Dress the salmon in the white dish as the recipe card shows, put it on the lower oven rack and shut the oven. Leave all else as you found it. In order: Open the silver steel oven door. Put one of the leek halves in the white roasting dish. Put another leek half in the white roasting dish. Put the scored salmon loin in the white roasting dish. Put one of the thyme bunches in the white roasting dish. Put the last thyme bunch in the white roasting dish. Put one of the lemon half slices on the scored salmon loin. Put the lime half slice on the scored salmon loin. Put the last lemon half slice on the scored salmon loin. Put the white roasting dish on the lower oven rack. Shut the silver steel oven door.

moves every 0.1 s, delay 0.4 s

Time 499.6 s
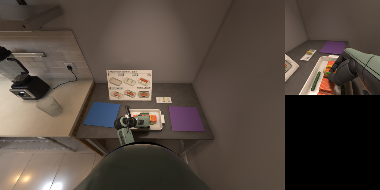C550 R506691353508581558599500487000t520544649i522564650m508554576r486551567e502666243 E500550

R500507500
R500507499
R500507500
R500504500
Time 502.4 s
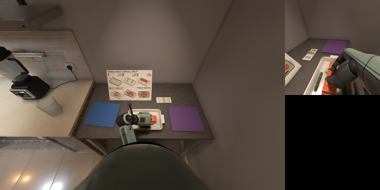C550 R507687355502582557599505489009t519536649i521576650m508552588r487549579e501666245 E500550

R517500517501499499500t500495500i499505500
R525501525500498499500
R531501531500498499500
R535500534501498499500t500499500
R536500535501498498500
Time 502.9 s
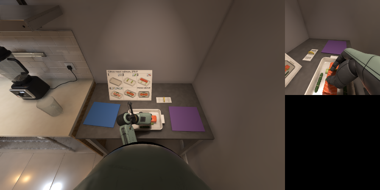C550 R508687357502582557599505489009t519536649i521576650m508553590r487549579e501666246 E500550

R536500535501498498500
R537500535501498499500
R536500535501498499500
R536500536501498498500
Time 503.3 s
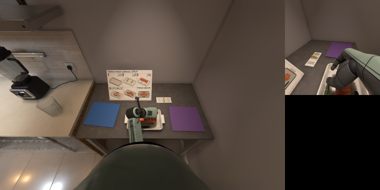C550 R521688370501582558600504492016t519531649i520580650m508553590r487549579e500666254 E500550

R536500536501497498500
R536502534
R533507531500498498500
R527512526
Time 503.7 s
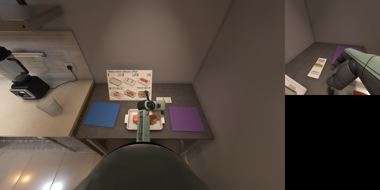C550 R536688386500581558600503496016t519531649i520580650m508553590r487549579e503664267 E500550

R515517515501499499500
R505518504
R500512499
hold
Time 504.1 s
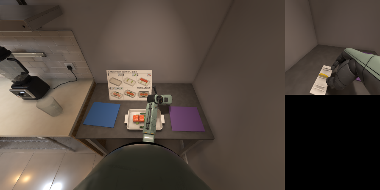C550 R552690401500581558600501500016t519531649i520580650m508553590r487549579e508659281 E500550

hold
hold
hold
hold
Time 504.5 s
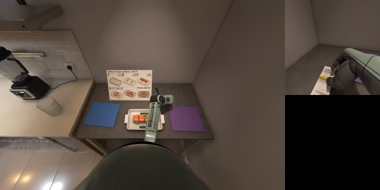C550 R556696405500581559600500501016t519531649i520581650m508553590r487549579e509658284 E500550

R499507505t500502500i500497500
R499514510t500501500
R500517513t501505499i501494499m500500498r500500499
R501517513t500501500i500498500m500499500r500500501
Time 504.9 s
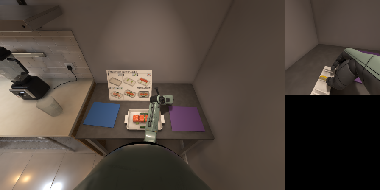C550 R556696405500581559600500500016t519531649i520581650m508553590r487549579e509658284 E500550

R500515511i500498500r500500501
R500511508t500503499i500496499m500500499r500500499
Rt500502500i500501500m500501500r500499500
R500501501t500501500
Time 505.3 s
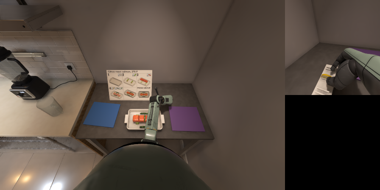C550 R556701409500581559600500501013t519533648i520577650m508553590r487549579e510656287 E500550

Rm500500501r500500501
Ri500501500
Ri500498500
Rt500504500i501495500
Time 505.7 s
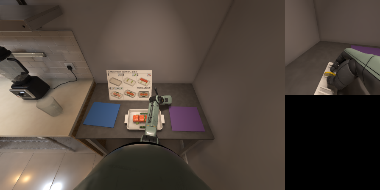C550 R556707412500581559600500501008t520536648i521574650m508552589r487549579e510654291 E500550

hold
Ri501495500
Rt500503500i500495500
Rt500503500i500495500
Rt500503500i500495500
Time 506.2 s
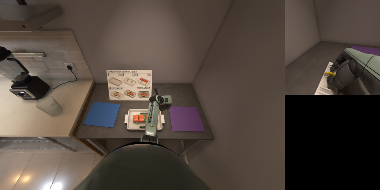C550 R556706413500581559600500500009t520536648i521575650m508553590r486548580e510654291 E500550

Rt500503500i501495500
Rt500504500i501495500
hold
Rt500502499i501496498r500500499
